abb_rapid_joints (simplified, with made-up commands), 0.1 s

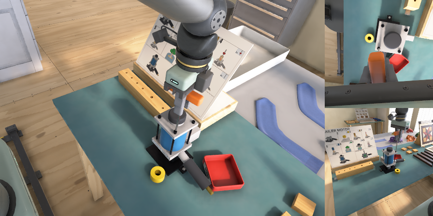R joints 37 19 31 105 -11 59 -106, 502 -93 1099, 0 0 -100, 97 25 0, 19. Torso joints 575. Camera 200 -342 1474, 49 51 -71, 78 -62 9
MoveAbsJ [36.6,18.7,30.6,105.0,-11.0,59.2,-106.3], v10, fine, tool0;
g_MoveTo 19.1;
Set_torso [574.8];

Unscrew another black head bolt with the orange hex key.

MoveAbsJ [32.1,17.9,25.1,105.1,-8.7,58.9,-80.2], v300, fine, tool0;
g_MoveTo 0.0;
